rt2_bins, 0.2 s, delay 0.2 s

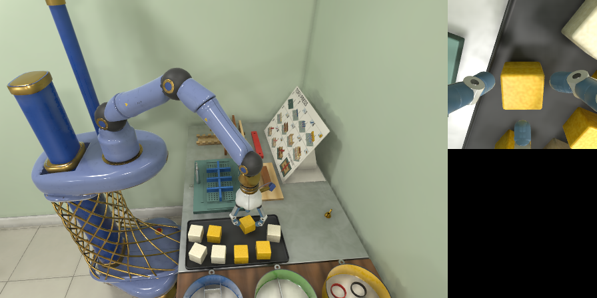R 535 -293 60, 0 0 -100, -15 -99 0, 60, tips 0 -38 147, 33 19 147, -33 19 147. Base. Camera 420 -879 817, 5 80 -60, 100 -8 -2

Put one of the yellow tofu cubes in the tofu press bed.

0 128 128 127 128 128 128 146 128 128 128 128 128 128 128 128 128 128 128 128
